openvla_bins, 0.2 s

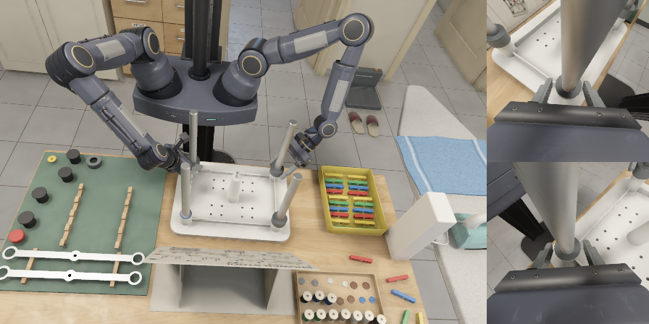R -177 -2 1215, 40 7 92, 71 60 -35, 60. L 123 25 1243, -70 66 28, -50 -73 47, 60. Base. Camera 1061, 13 -60 -79

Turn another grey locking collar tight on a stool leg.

128 128 128 132 115 111 114 128 128 128 131 115 112 110 128 128 128
